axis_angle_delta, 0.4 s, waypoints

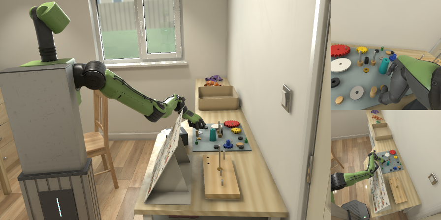R 410 -661 72, 21 -23 -95, -67 -74 4, 20, tips 17 23 106, 17 71 108, 6 43 74, -10 40 66. Base. Camera -1135 -412 737, 95 -4 -32, -6 -100 -6

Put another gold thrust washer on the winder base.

position: -1.5 0.0 -4.2; rotation: 0.56 -0.01 -0.83 5.5; thumb: 0.0 0.1 0.0; middle: 0.0 0.0 0.0; ring: 0.0 0.0 0.0
base: 0.0 0.0 0.0
